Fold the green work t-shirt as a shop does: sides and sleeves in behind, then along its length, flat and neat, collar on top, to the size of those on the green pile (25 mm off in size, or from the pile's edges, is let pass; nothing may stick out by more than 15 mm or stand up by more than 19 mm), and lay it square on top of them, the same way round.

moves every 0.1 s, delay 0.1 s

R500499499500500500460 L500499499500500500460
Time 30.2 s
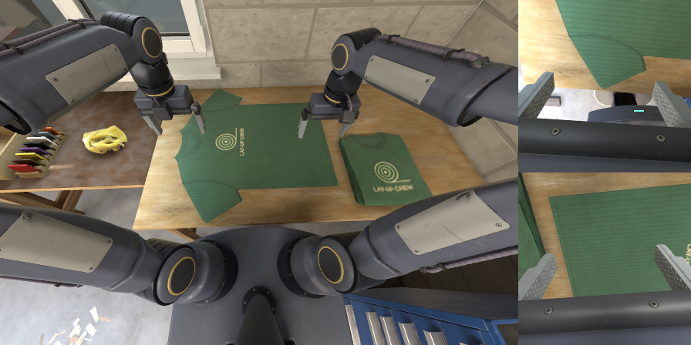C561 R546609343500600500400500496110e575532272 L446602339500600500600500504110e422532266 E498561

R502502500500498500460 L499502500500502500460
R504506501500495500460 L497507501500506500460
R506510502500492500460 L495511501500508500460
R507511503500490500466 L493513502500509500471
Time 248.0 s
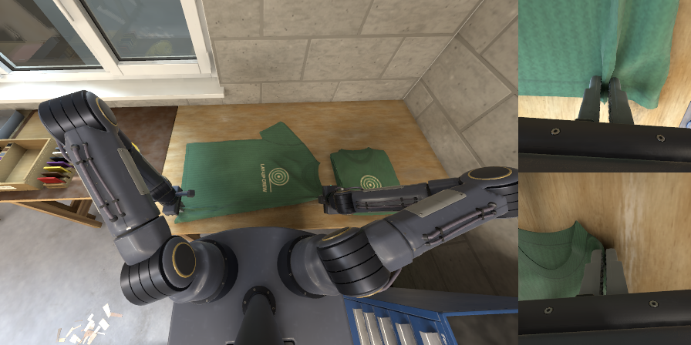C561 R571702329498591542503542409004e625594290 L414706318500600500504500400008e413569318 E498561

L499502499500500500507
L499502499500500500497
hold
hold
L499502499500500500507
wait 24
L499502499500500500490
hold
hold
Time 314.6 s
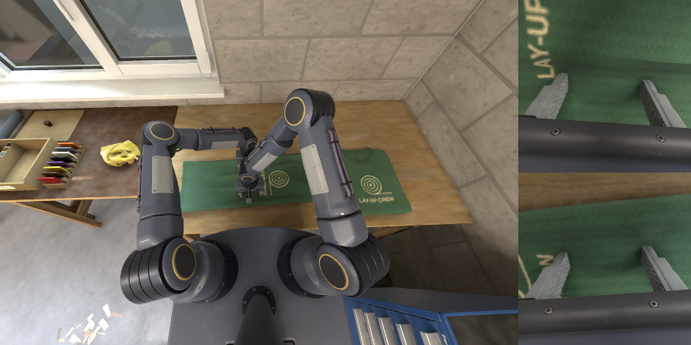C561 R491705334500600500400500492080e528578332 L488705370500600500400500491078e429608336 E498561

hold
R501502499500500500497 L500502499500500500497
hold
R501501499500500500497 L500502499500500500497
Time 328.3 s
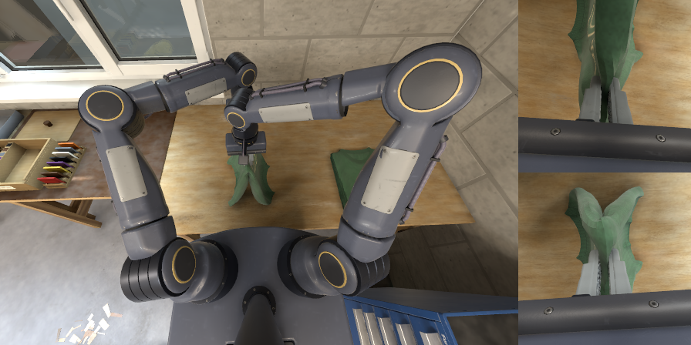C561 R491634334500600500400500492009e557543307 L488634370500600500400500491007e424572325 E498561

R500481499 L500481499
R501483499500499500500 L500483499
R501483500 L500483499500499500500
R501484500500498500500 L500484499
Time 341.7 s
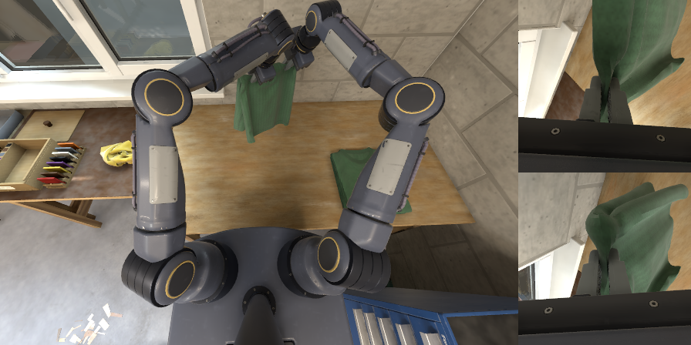C561 R525607423472583548541556428008e576569325 L494607406472583548541556428007e455561321 E498561

R499502498498500504500 L499496499498500505500
R500503498497500506500 L500495499497499506500
R500504499496500507500 L500494499496499507500
R499505499496499508500 L500493498496500508500
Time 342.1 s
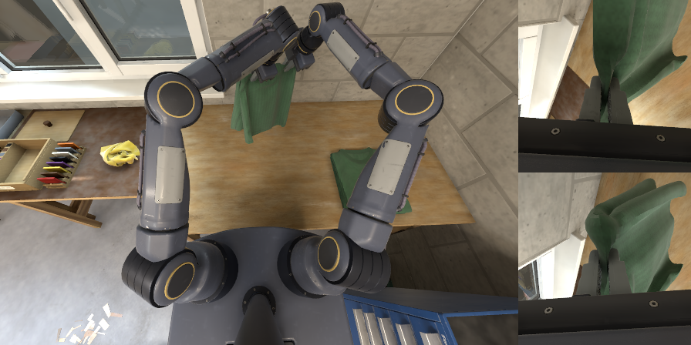C561 R525609423467583545536556425008e577571326 L494606406466583545537556426007e459562322 E498561

R498505498496499508500 L499493499496500508500
R499504498496500508500 L500493500496500508500
R498504498496500508500 L501494499496500508500
R498504498496500507500 L500495499496500507500
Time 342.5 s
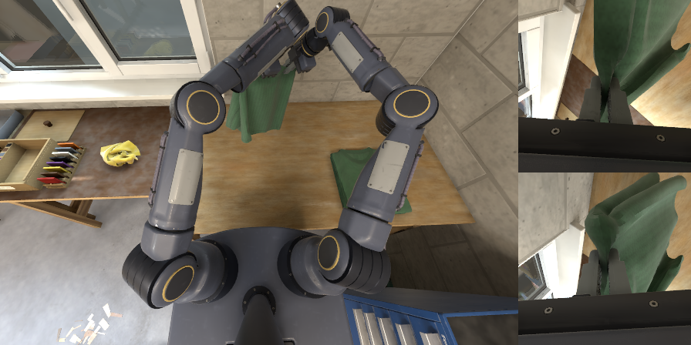C561 R525611423458581540531555422008e579575327 L494604406458581540531555422007e469567323 E498561

R498502498497500505500 L499495498497500505500
R498501498 L499497498499500503500
R499499498500500501500
hold
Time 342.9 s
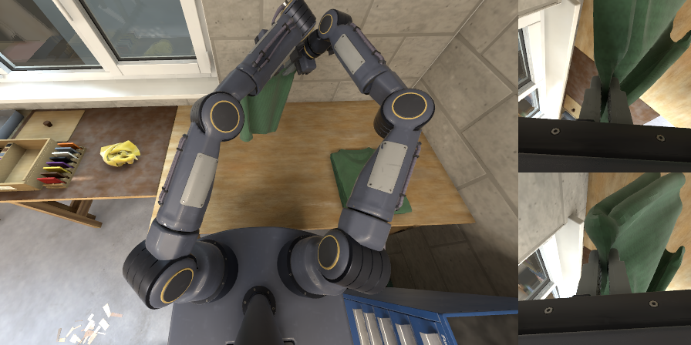C561 R524613423451579537527554420008e580578328 L495602406451579537527553420007e477573323 E498561

R499499498500500500500
hold
hold
hold
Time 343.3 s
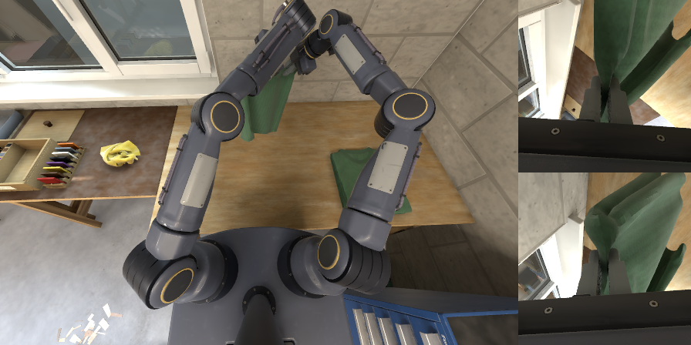C561 R524613423451579537527553420008e580578328 L495602406451579537527554420007e478573323 E498561

L498499497
hold
hold
hold
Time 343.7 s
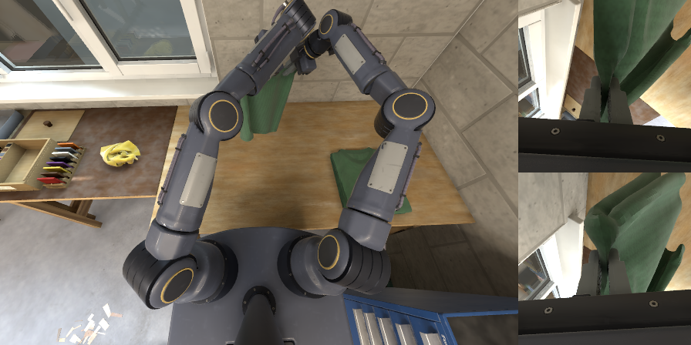C561 R524613423451579537527553420008e580578328 L494602406451579537527554420007e477572323 E498561

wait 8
R499498499501500499500 L498501498501500499500
R499497499502500497500 L497502498502500497500
R499495499502500496500 L497502498502500496500
R500495499503500495500 L498502497502500495500
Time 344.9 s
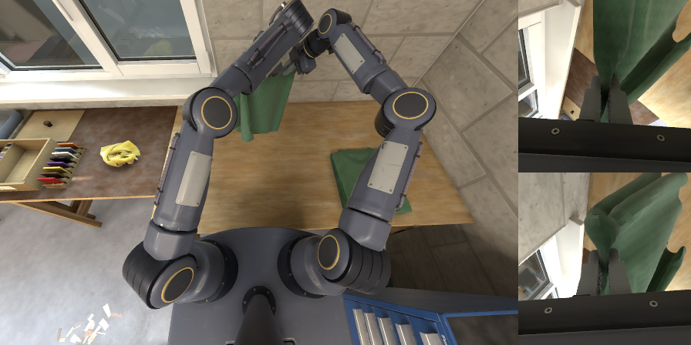C561 R524612423453580538528554420008e579577328 L494603406453580538528554421007e474570323 E498561

R501496499503500495500 L499503498503500495500
R500495498503500494500 L498502498504500494500
R499495499504500494500e496497500 L498503498503500494500
R499495499504500494500e497498500 L498503498503500494500
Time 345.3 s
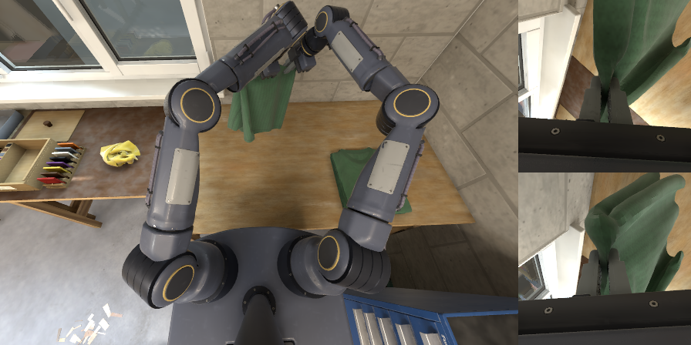C561 R525610423460582542533555423008e578574327 L494604406460582542533555423007e467566322 E498561

R500495499503500494500 L498504498504500494500
R500494499503500494500 L498503498504500494500
R499495498503500495500 L499503498503500495500e486499502
R499495498504500495500 L500502498502500495500
